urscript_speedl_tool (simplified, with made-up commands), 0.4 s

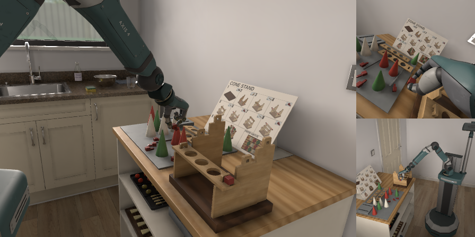R -3 294 843, -9 95 30, 85 -9 52, 5, tips 16 32 124, 16 61 125, 7 44 66. Base. Camera 473, 1 31 95, 100 -4 0

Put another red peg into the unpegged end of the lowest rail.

speedl(in_tool([-0.121, -0.038, -0.021, -0.04, -0.06, 0.12]), a=5)
rq_move(255)
set_thumb([0.000, 0.005, -0.003])
set_index([0.000, -0.005, -0.003])
set_middle([0.000, 0.000, -0.003])
set_base([0.000, 0.000, 0.000])
